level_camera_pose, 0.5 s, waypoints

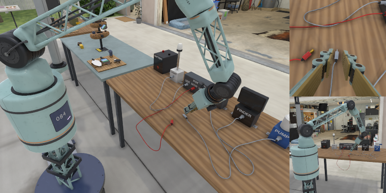R 259 663 816, -23 81 53, 92 0 40, 26. Base. Camera 742, 0 57 82, 100 0 0
R565666454477581553592500540026 B500500500

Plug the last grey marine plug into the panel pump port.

R563678457475582552591500542026
